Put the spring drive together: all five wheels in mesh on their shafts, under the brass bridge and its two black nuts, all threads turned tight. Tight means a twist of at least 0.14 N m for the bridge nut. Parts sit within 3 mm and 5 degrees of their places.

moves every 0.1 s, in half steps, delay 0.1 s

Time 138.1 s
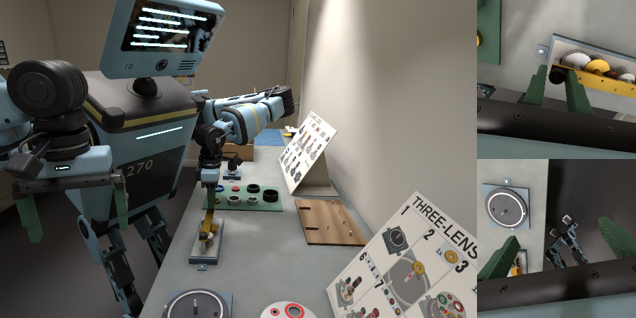C520 R441566344500600500404500471110e368537341 L481611446499600500514500401027e538538496

L500502500500542500500e496494497
L500500500500588500500
L500500502500608498500
L500500502500610498500
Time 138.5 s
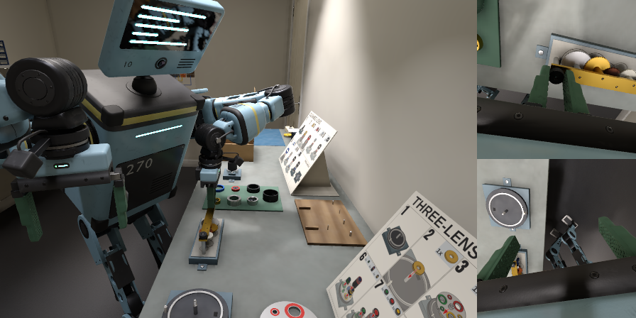C520 R441566344500600500404500471110e368536342 L481611446499600500474500403020e538538496

L500500502500612500500
L500500502500610500500e500504500
L499500504500610500500
L499500504500610498500
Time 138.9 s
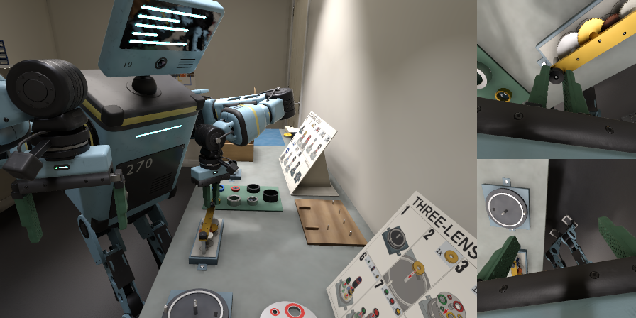C520 R441567344500600500404500471110e368536342 L481611446500600500416500445020e538539496

L501500504500610498500
L501500504502610498500e502502500
L501500504502612498500
L501500504500610498500e502500502
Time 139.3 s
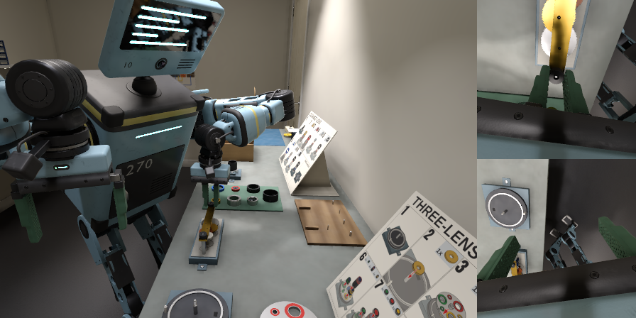C520 R441567344500600500404500471110e368537341 L480611446499600500407499536019e538541496

L502500502500610498500
L502500502500610498500
L502500502500610500500e500502502
L502500502500610500500
